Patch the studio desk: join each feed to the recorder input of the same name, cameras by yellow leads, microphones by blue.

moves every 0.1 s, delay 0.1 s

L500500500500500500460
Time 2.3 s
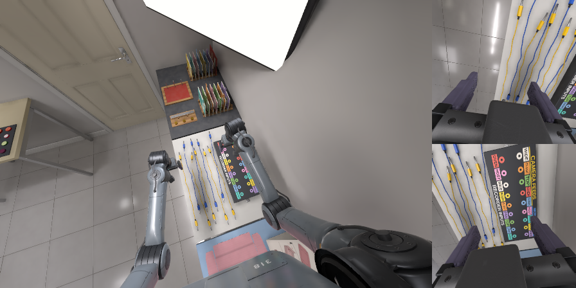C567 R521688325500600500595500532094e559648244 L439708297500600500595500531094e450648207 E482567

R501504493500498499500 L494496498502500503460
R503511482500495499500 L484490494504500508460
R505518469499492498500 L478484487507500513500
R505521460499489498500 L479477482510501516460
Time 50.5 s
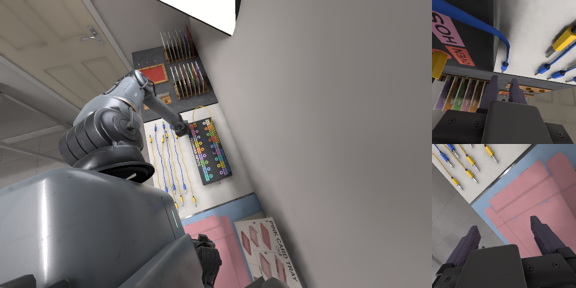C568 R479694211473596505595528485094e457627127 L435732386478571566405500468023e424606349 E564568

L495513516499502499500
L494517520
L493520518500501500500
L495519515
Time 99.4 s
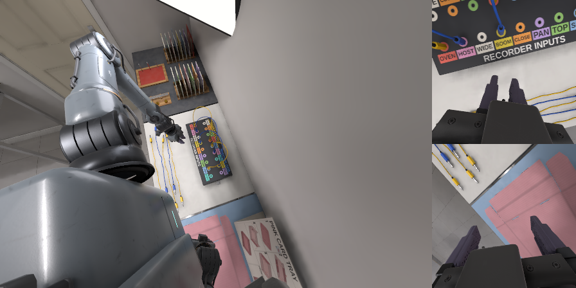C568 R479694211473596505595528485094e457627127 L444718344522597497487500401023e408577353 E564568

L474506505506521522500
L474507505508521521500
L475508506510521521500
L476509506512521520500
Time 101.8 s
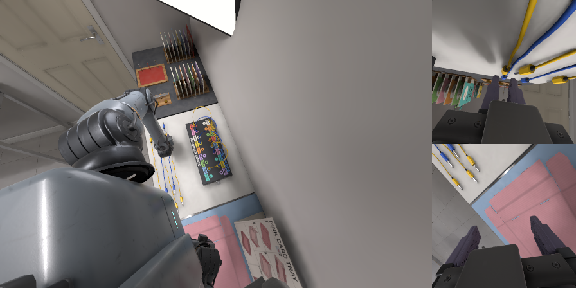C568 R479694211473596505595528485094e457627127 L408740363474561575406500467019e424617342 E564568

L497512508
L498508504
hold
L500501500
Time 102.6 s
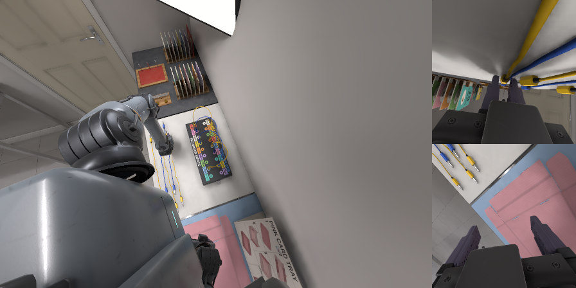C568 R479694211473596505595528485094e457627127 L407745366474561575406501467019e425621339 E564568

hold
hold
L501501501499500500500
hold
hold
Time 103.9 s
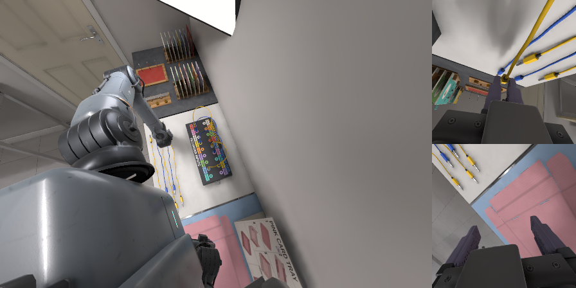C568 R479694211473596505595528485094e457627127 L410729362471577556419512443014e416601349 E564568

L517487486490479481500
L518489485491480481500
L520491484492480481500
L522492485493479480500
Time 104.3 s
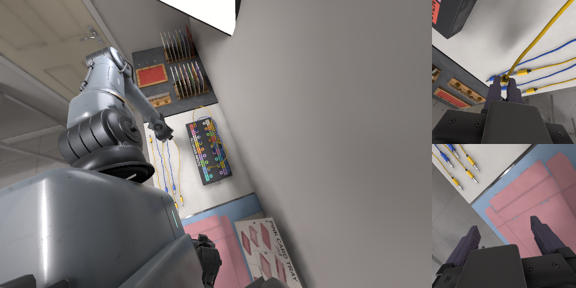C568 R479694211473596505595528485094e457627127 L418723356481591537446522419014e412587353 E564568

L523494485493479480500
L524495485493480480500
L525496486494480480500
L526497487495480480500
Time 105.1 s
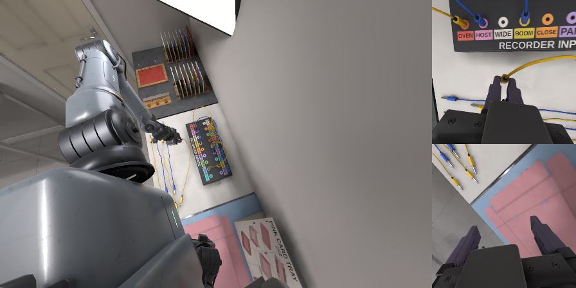C568 R479694211473596505595528485094e457627127 L440720345523595522519518403014e409581353 E564568

L531500496498479479500
L532500500500480479500e505528494
L534501505502480481500
L541501516502485486500
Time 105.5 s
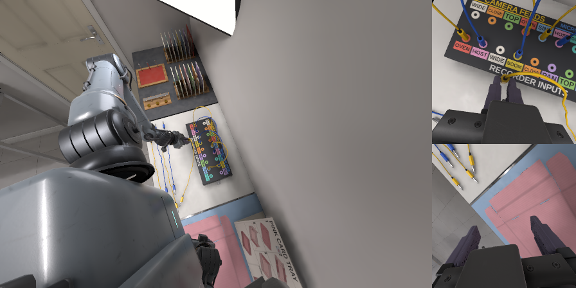C568 R479694211473596505595528485094e457627127 L454720344544584531552505415014e409590351 E564568

L545501526501491492500
L545501532501496496500
L540501531
L533501525500500500500
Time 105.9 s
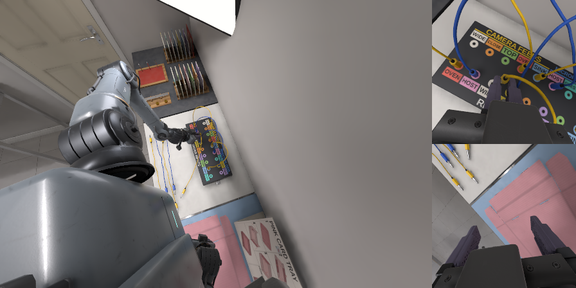C568 R479694211473596505595528485094e457627127 L473720355549578539562500422014e413597350 E564568

L525500519
L515500511
L507500505
hold
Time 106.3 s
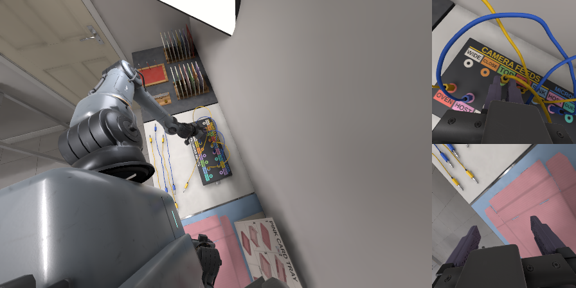C568 R479694211473596505595528485094e457627127 L483721363549579539562500422014e417598351 E564568

L501500501
hold
hold
hold
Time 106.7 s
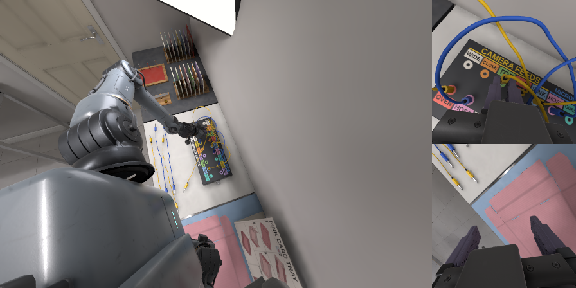C568 R479694211473596505595528485094e457627127 L483721363549578539562500422014e417598351 E564568

hold
hold
hold
hold
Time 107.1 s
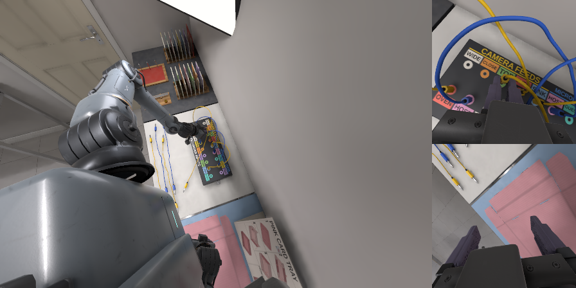C568 R479694211473596505595528485094e457627127 L483721363549578539562500422014e417598351 E564568

hold
hold
hold
L499504500
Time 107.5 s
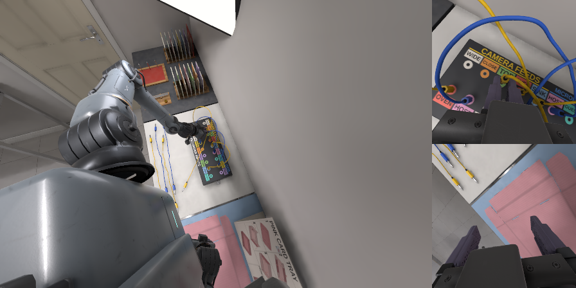C568 R479694211473596505595528485094e457627127 L483721363549578539562500422014e417598351 E564568

L499508499499500499500
L500510499
L500510500
L500510500
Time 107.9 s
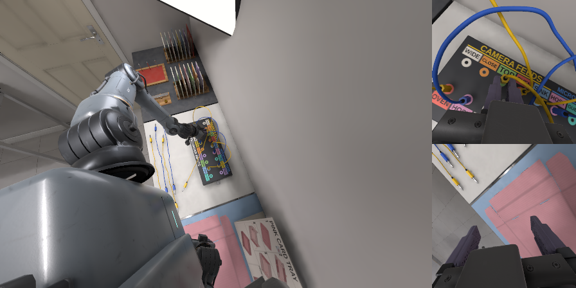C568 R479694211473596505595528485094e457627127 L483724363549578538562499422014e418600350 E564568

L500511500e507508498
L500512500
L500511500
L499513499
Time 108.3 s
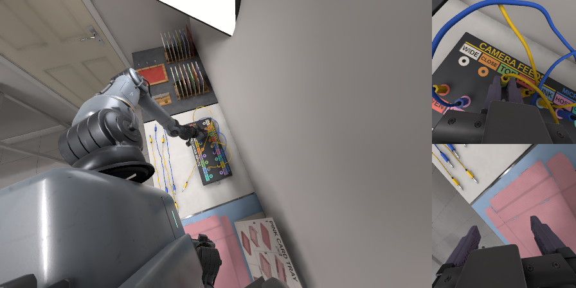C568 R479694211473596505595528485094e458627127 L483728363550578538562498422015e420604349 E564568

L499513499
L499515499
L498516499
L498515499
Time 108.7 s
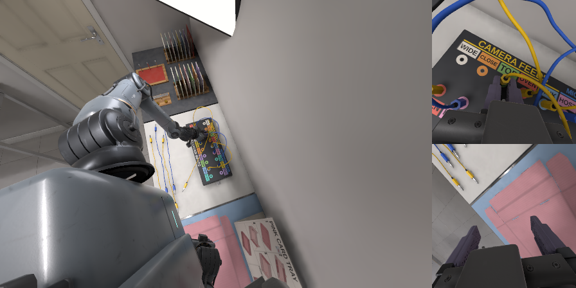C568 R479694211473596505595528485094e458627127 L483731363551577539562498422015e421607348 E564568

L498515498
hold
hold
hold
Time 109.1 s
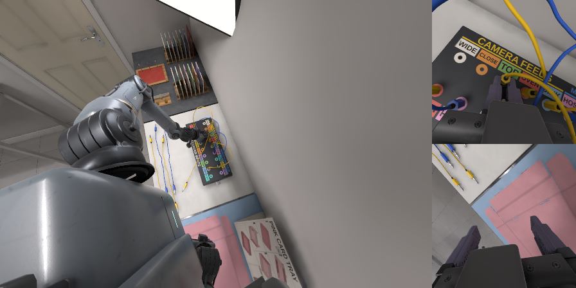C568 R479694211473596505595528485094e458627127 L483733363551577539562499422013e421609347 E564568

L499504499499500501500
L499501500500500500510
L499500500500500500508
hold
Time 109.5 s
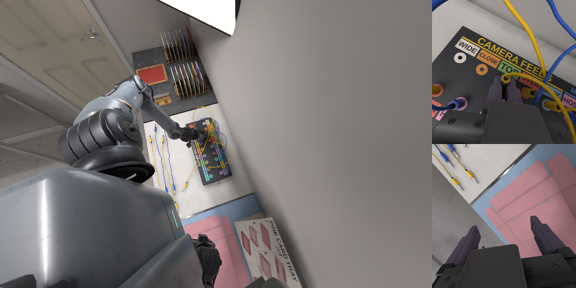C568 R479694211473596505595528485094e457627127 L483733363551577539562499421013e421609347 E564568

hold
L500499501
L501496501500500502500
L502492501500500503500
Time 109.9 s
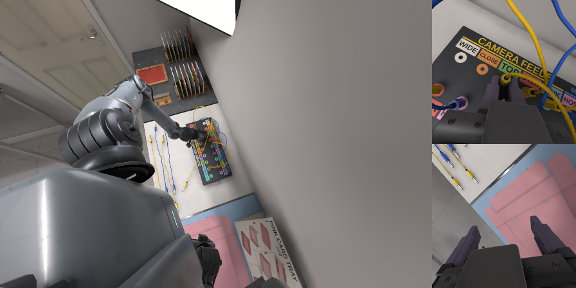C568 R479694211473596505595528485094e457627127 L483733363550577538562499421021e421609347 E564568

hold
L500498500
hold
L500500500500500500479
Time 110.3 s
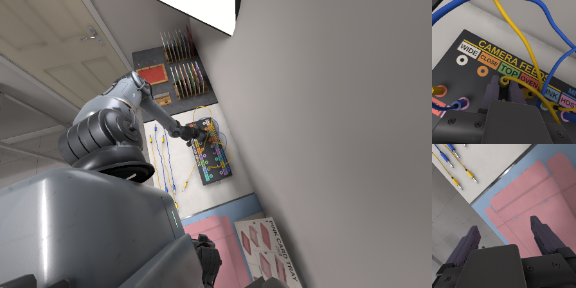C568 R479694211473596505595528485094e457627127 L483731364548579538562500421021e421607348 E564568

hold
hold
hold
hold
hold
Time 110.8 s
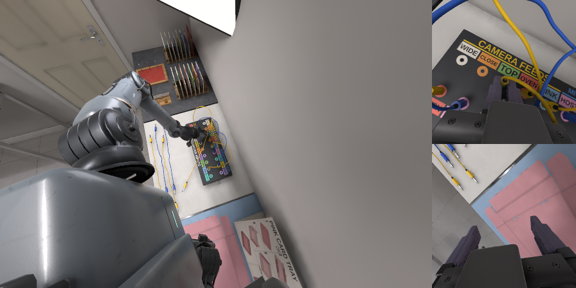C568 R479694211473596505595528485094e457627127 L483731364549579538562500421013e421607348 E564568

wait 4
L500502500
L500506500
L500509500
L499513500
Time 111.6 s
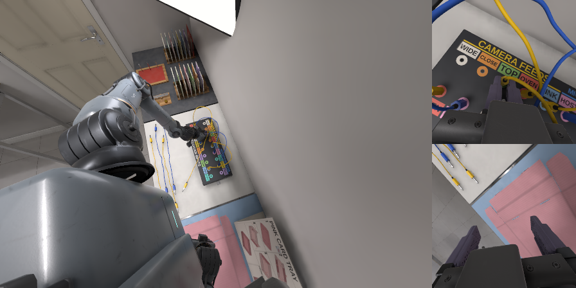C568 R479694211472596505595528485094e457627127 L484731364549578539562500421013e421607348 E564568

L499514499499500502500
hold
hold
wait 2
L499506499499500502500
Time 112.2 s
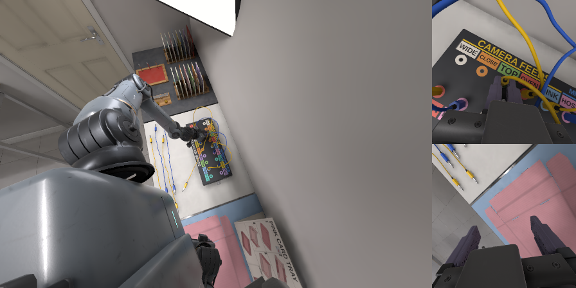C568 R479694211473596505595528485094e458627127 L484732363550577539562499421013e421608347 E564568

L500501500499500501510
L500500500
hold
L500499500
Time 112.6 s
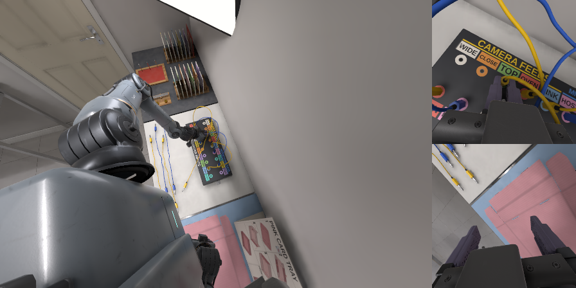C568 R479694211473596505595528485094e457627127 L484732364550577539562499421013e421608347 E564568

hold
L500500500500500500500
L499498499
L493488494
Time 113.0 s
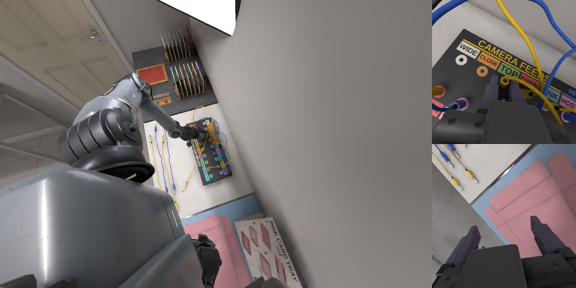C568 R479694211473596505595528485094e457627127 L484732364550578538562499421023e421608348 E564568

L486476489
L477467482499499502500
L471463475496498504500
L467466465491495510500
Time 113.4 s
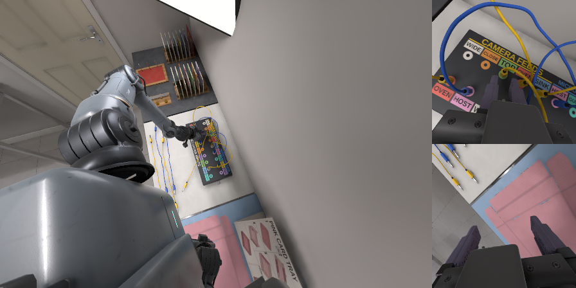C568 R479694211473596505595528485094e457627127 L478722359549579538562500422023e416599350 E564568

L466473456486493517500
L473483452482492520500
L478492452480491521500
L482499453479491521500
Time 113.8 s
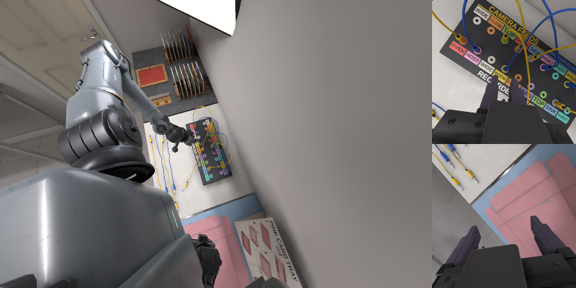C568 R479694211472596505595528485094e457627127 L464710341527593525570499428023e411582354 E564568

L486504455478491520500
L489509457477490520500
L491512458477490520500
L494515459476490519500e526536497
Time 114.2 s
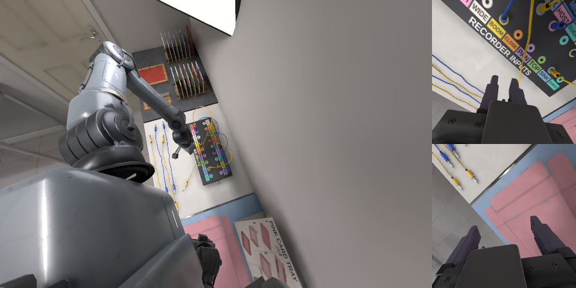C568 R479694211473596505595528485094e458627127 L458711321497600494579499439023e416587354 E564568

L496519459475490517500e529537495
L497522461475490516500
L498525463475491515500
L499526467476492513500
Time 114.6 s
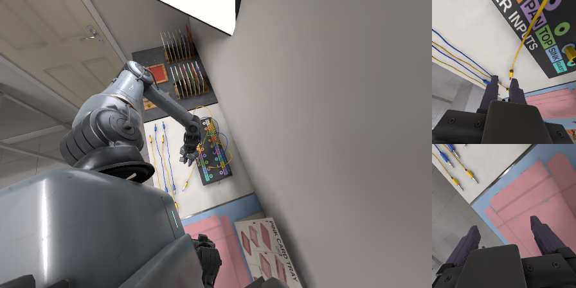C568 R479694211473596505595528485094e457627127 L456719303477587457587499451023e427603352 E564568

L499526472479492511500
L498524479484494508500
L498521486490496505500
L499512494495498502500
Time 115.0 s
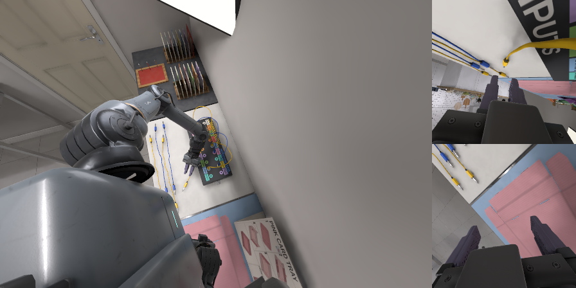C568 R479694211473596505595528485094e457627127 L455730291471565430592500462023e439620343 E564568

L499504499
hold
hold
L497505492501501500500
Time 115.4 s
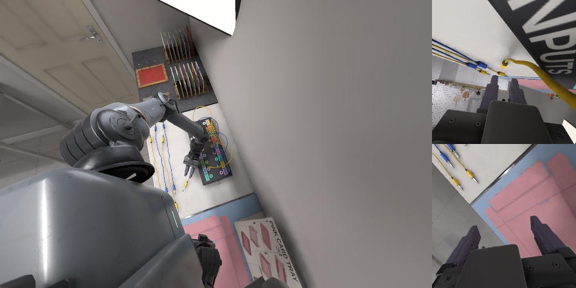C568 R479694211473596505595528485094e457627127 L455733289471561426593500464023e442624340 E564568

L493511484501503500500
L491516479
L491518480
L492517484
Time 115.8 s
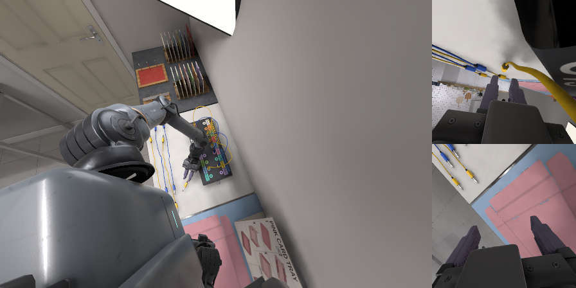C568 R479694211473596505595528485094e457627127 L453738283469561427592500461023e443627337 E564568

L494515488501501500500
L497512493
L499509496
L499505499
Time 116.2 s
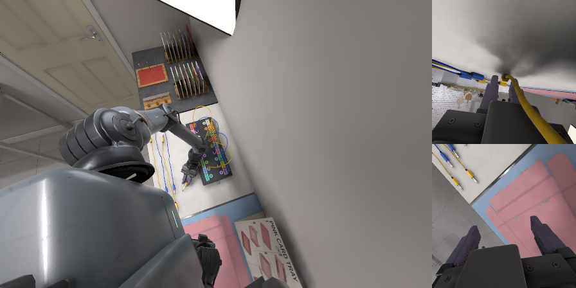C568 R479694211473596505595528485094e457627127 L450744277469562428592500460023e444632332 E564568

hold
L500501499500500500477
hold
hold
hold
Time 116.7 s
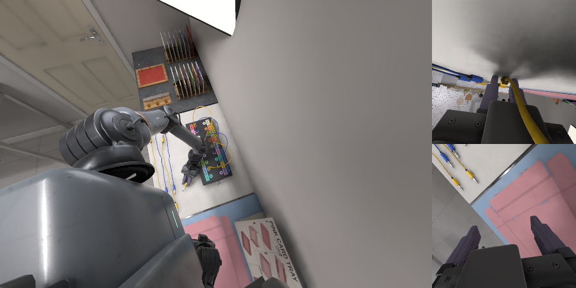C568 R479694211473596505595528485094e457627127 L450745277469562428592500460021e445633331 E564568

L499501500
hold
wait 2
L499486501501501499500
L500471502503502497500
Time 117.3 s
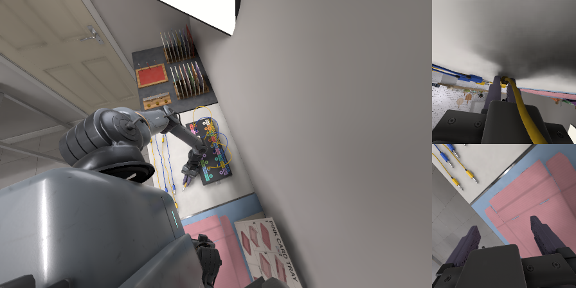C568 R479694211473596505595528485094e457627127 L450745277469562428592500460014e445633331 E564568

L500466506508505490500
L500467508512509483500e467460531
L501471510514510480500
L503476512515510478500
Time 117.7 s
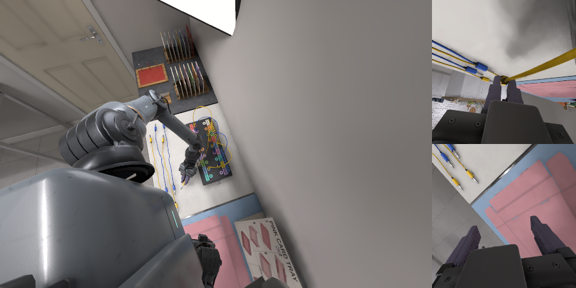C568 R479694211472596505595528485094e457626127 L450732279473574439587492452014e432619343 E564568

L504481514516510477500
L505485516516509477500
L507489518517509477500
L509491519518509477500
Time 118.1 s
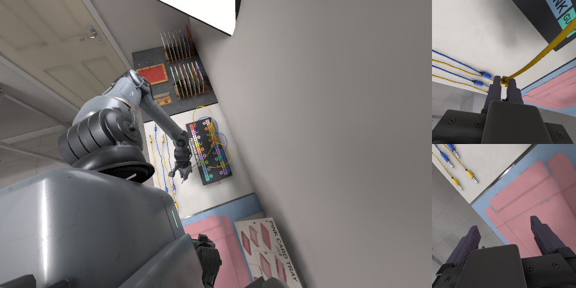C568 R479694211472596505595528485094e457627127 L452723286494592462574479436014e419604349 E564568

L512494520519509478500
L514496521520509479500
L516498522521509480500
L518499523522509481500
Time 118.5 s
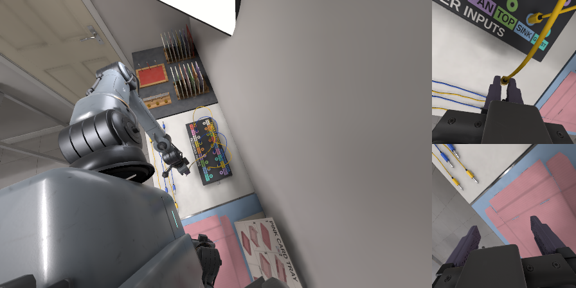C568 R479694211472596505595528485094e457627127 L457720295521597489557478421014e412597349 E564568

L522500523522510481500
L527501522521511481500
L533501521518510484500e506525488
L537501518513507488500
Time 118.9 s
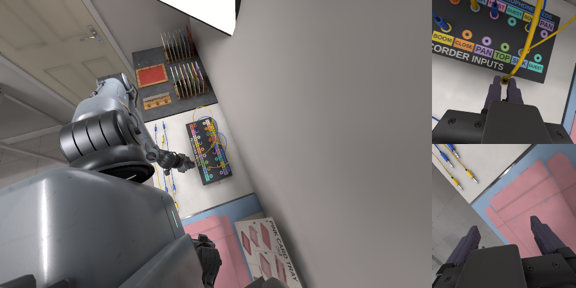C568 R479694211473596505595528485094e457627127 L466719305547587514540493409014e409605344 E564568

L537502514507504493500
L529504510
L519503506
L509502503
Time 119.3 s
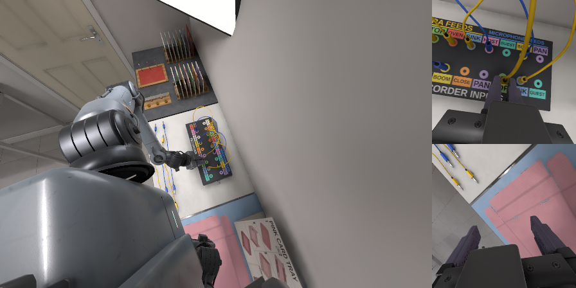C568 R479694211473596505595528485094e457627127 L480720312558579521533501406014e413611342 E564568

L503501501
L501500500500500499500
hold
hold
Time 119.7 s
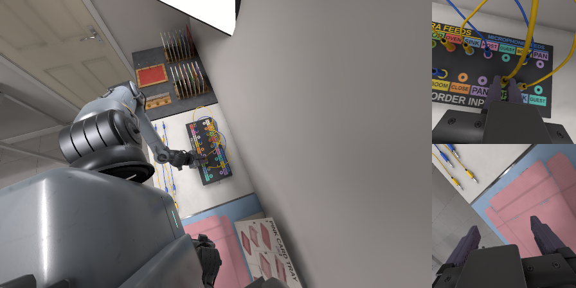C568 R479694211473596505595528485094e457627127 L483721313558579521533500406014e414611342 E564568

L500503500
L500507500
L500509499
L499510500501500501500
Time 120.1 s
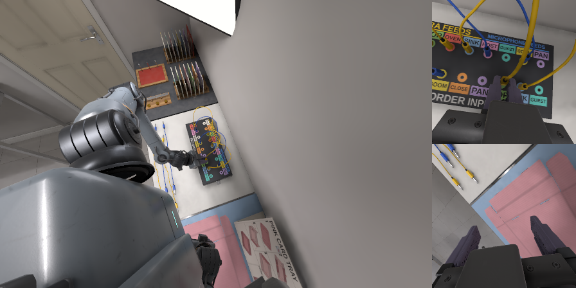C568 R479694211473596505595528485094e457627127 L483722313558579521533500406014e414612342 E564568

L499511500
L500511500500500500500
L500511500
L500511500
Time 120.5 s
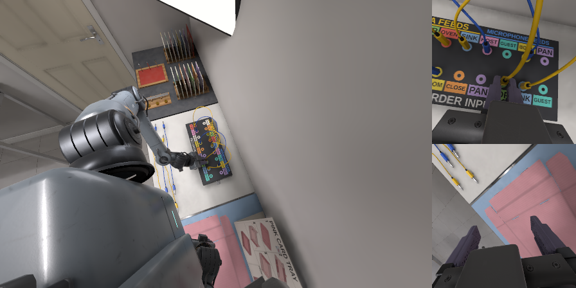C568 R479694211473596505595528485094e457627127 L483727313558579521533501406014e415615340 E564568

L500511500
L500511500
L499513500
L499513499
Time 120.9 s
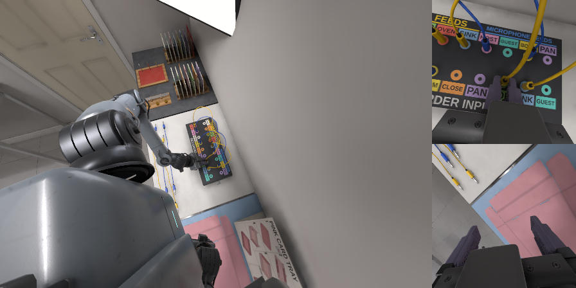C568 R479694211473596505595528485094e458627127 L483731313559578521533501406015e416618338 E564568

L499512499
L499512500
hold
L499510499
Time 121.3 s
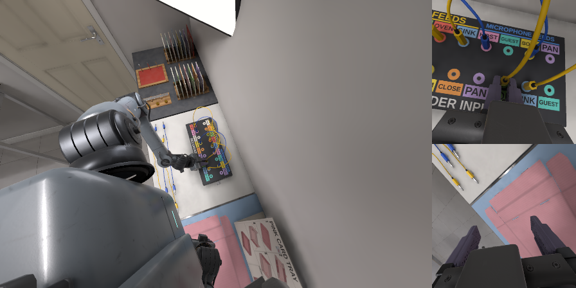C568 R479694211473596505595528485094e458627127 L483733313560577522533500406015e416620337 E564568

hold
hold
L499505500500500502500
L500501500500500501510e503499503
L500500500500500500509
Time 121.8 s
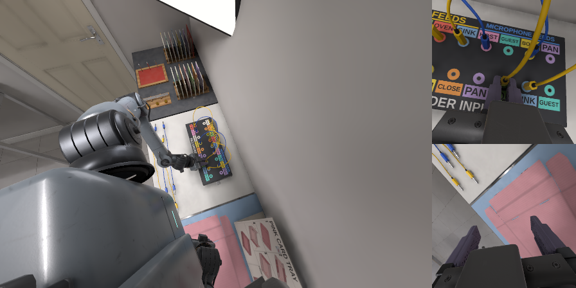C568 R479694211473596505595528485094e457627127 L483733313560577522534501406014e416620337 E564568

hold
hold
hold
L500499500
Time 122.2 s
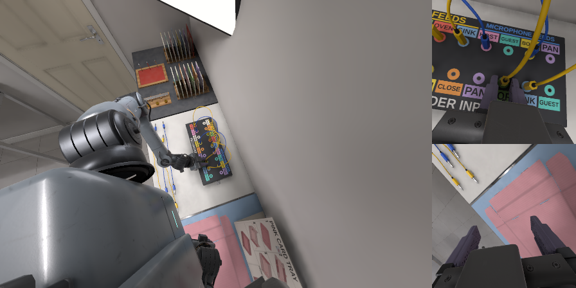C568 R479694211473596505595528485094e457627127 L483732313560577522534500406023e417619337 E564568

L499497499
L492488497
L483477495500501501500
L471468493500502502500
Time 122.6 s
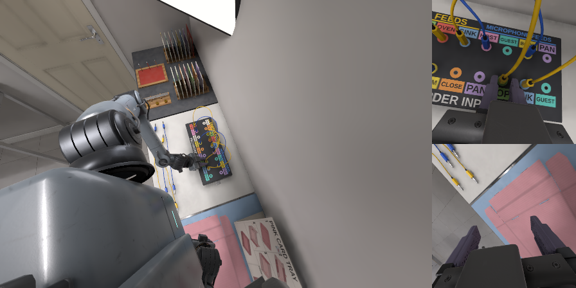C568 R479694211473596505595528485094e457627127 L481728312560577522533501406023e415618338 E564568

L463463493501504505500
L456467499503511512500
L452474508504517518500
L452482516506519521500
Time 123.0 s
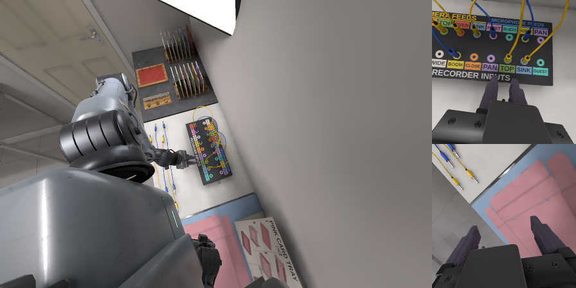C568 R479694211472596505595528485094e457626127 L464714310551584517521507403023e409603345 E564568

L455489521507519522500
L457495526508519522500
L459499532509519522500
L460503535510518522500
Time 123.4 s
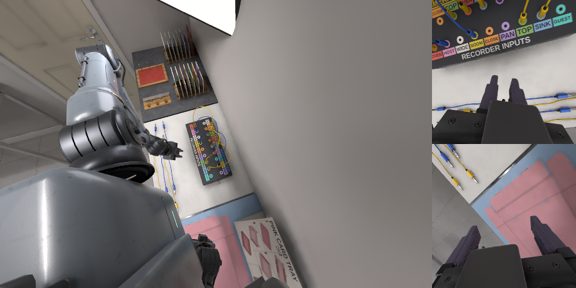C568 R479694211473596505595528485094e457627127 L444710320525595516488519403023e407583351 E564568

L462505537511518521500
L463508538511519521500
L465510540511518522500
L468513540511518521500
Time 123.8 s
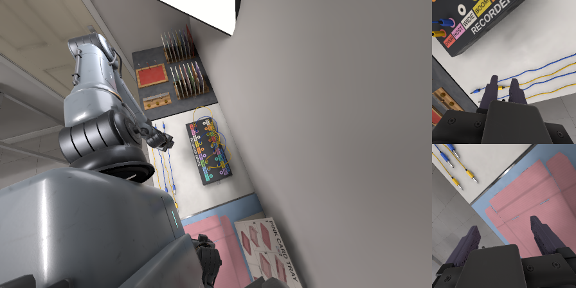C568 R479694211473596505595528485094e457627127 L426712336500596528454525415023e407577353 E564568

L470515540511518521500
L472516539511518521500
L475518538512518520500
L477520536513518520500e509534494
